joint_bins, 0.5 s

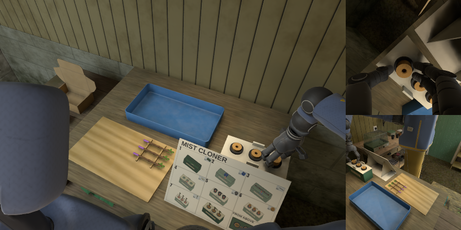R joints 120 76 -127 117 -74 1 9, 611 -533 170, 9 5 -99, -50 87 0, 46, tips 0 -35 176, 15 33 178, -15 34 178. Torso joints 797. Base. Camera -39 -230 1068, 67 13 -74, 18 -98 -1

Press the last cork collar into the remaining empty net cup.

133 129 137 127 119 154 126 78 128 128 128 128 128 128 128 128 128 128 128 128 128
